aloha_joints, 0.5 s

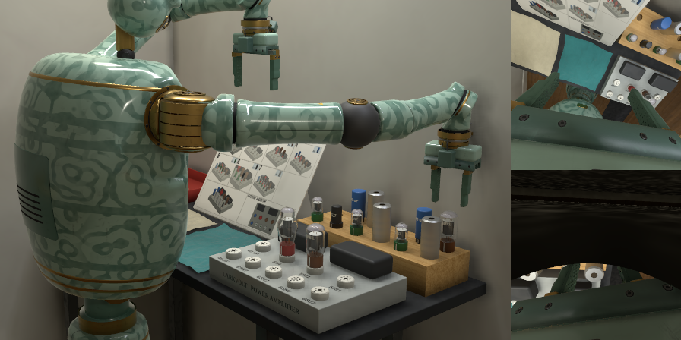R joints 95 38 -80 41 120 -114 25, 623 -422 191, 0 0 -100, 27 -96 0, 54. L joints 135 15 -99 85 164 -116 116, 443 34 414, 1 0 -100, 14 -99 0, 110. Torso joints 318. Base. Camera -636 -1342 624, 60 76 -24, 79 -62 0
[2.363, 0.257, -1.727, 1.485, 2.866, -2.020, 2.019, 1.00, 1.651, 0.659, -1.401, 0.721, 2.099, -1.990, 0.437, 0.49, 0.318, 0.000, 0.000, 0.000]

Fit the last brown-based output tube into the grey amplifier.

[2.362, 0.257, -1.727, 1.484, 2.867, -2.020, 2.018, 1.00, 1.632, 0.647, -1.396, 0.701, 2.072, -1.953, 0.408, 0.49, 0.318, 0.000, 0.000, 0.000]
